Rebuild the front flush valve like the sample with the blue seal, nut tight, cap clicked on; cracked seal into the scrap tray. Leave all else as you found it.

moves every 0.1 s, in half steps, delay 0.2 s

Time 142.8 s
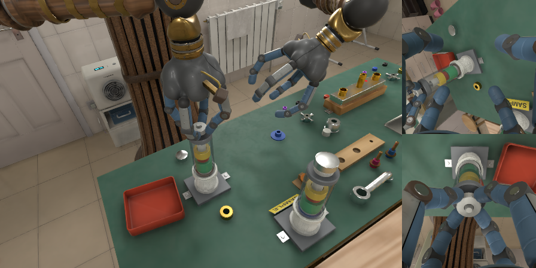C542 R491591359500600500404500527028t500476678i524500677m500523678r476500677e388518380 L538597395433574501553548570100t500560679i560500679m500441679r441500679e594560498

R498498502500506500500i484501492m499483491r516498492
R498498502500516500500t500506497i492501496m500492496r507499496
R496498501500532500500t500499500i500499500m501500500r499500500e504498499
R496498503500548500500i501500500m500501500
R498496502500568500500t500498500i502500500m500501500r499500500
R498498500500586500500t500498500m500502500r498500500e506504501
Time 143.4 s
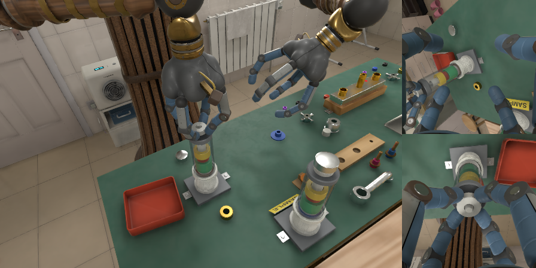C542 R491591359500600500408500540029t500475678i524500678m500524678r475500678e388518380 L537597395433574501553548570100t500560679i560500679m500441679r441500679e594560498

R496500501500594500500t500497500i502500500m500502500r497500500
R496498501500594500500t500498500e506504501
R496500503500594500500m500502500r499500500
R498498502500594500500t500499500i502500500m500502500r499500500e508504501
R498500502500594500500t500498500i502500500m500502500r498500500
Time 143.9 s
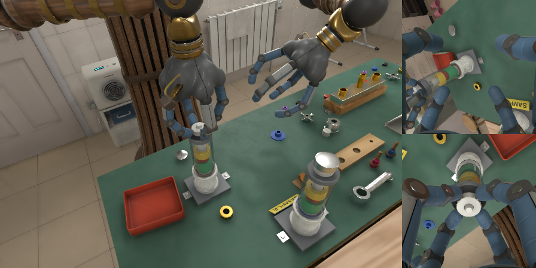C542 R491591359500600500464500593036t500472678i527499678m500527678r472500678e388518380 L537597395433574501553548570100t500560679i560500679m500441679r441500679e594560498

R498496500500594500500i502500501r498500501e506502499
R496498503500594500500m500502501
R496496501500594500500e506502501
R496496501502594500500i501501500m500501500
R496500503502594500500t500500501e510508501
